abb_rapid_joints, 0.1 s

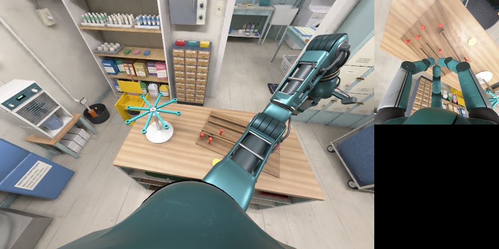R joints 40 75 64 -31 -107 -148, 496 -417 1174, 0 -1 -100, -2 100 -1, 8, tips 0 -13 153, 10 6 153, -10 6 153. Torso joints 655. Base. Head 3 52. Camera 105 3 1543, 62 4 -79, 6 -100 0
MoveAbsJ [39.7,74.6,63.7,-30.8,-106.7,-148.1], vmax, fine, tool0;
g_MoveTo 7.8;
Set_thumb [0.0,-13.3,153.0];
Set_index [10.0,5.8,152.6];
Set_middle [-10.1,5.8,152.6];
Set_torso [655.2];
Set_base [0.0,0.0,0.0];
Set_head [3.4,51.8];

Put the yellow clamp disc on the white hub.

MoveAbsJ [37.3,63.8,79.5,-30.0,-110.2,-152.3], vmax, fine, tool0;
g_MoveTo 66.2;
Set_thumb [0.0,-40.2,152.5];
Set_index [37.8,21.5,152.4];
Set_middle [-37.9,22.6,152.4];
Set_head [3.3,51.8];
